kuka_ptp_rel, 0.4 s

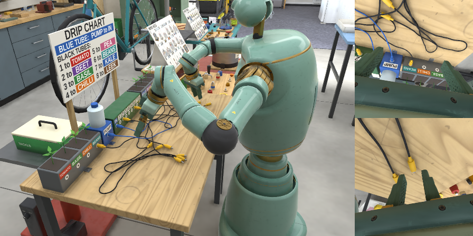R joints 91 36 -88 119 138 -134 -99, 388 -169 51, -19 -25 -95, 80 -60 0, 30. L joints 58 82 -32 132 109 -104 78, 458 360 166, 43 -1 -90, 0 100 -1, 110. Torso joints 231. Base. Camera 75 1173 692, 26 -83 -49, -96 -29 -2

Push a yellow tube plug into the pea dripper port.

R: PTP_REL {A1 -5.38, A2 -0.42, A3 0.33, A4 -1.75, A5 -6.13, A6 1.16, A7 -1.90}
L: PTP_REL {A1 -0.05, A2 0.09, A3 0.02, A4 0.03, A5 -0.02, A6 0.12, A7 -0.06}
